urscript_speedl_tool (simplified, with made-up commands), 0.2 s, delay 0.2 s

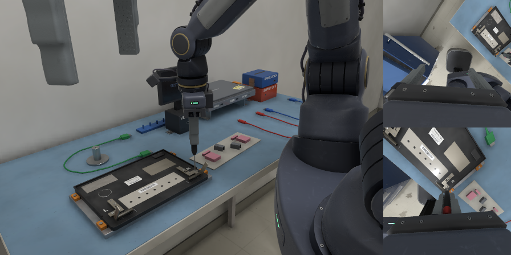R -2 312 648, 1 100 0, -7 0 100, 15. L -81 44 268, 0 100 0, 21 0 98, 110. Base. Camera 435, -1 40 92, 100 2 0

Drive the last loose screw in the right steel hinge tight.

right: speedl(in_tool([0.000, 0.002, -0.055, 0.00, -0.01, -0.56]), a=5)
right: rq_move(255)
left: speedl(in_tool([-0.003, -0.001, -0.001, 0.00, 0.00, 0.00]), a=5)
left: rq_move(0)
set_base([0.000, 0.000, 0.00])
